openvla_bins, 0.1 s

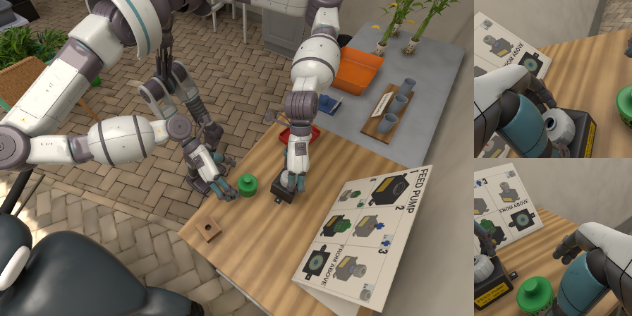R -14 71 837, 69 37 62, 7 82 -57, 109, tips 22 -7 153, 29 122 154, 6 122 154. L 184 65 826, 2 56 83, -7 -83 56, 66, tips 22 -15 153, 30 -102 155, 6 -102 155. Base. Camera 1674, -3 -57 -82

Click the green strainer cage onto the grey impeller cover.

128 128 128 128 128 128 234 128 128 128 128 128 128 128 128 128 129 128 128 126 110 103 142 128 128 128 128 128 128 128 128 128 128 128 128
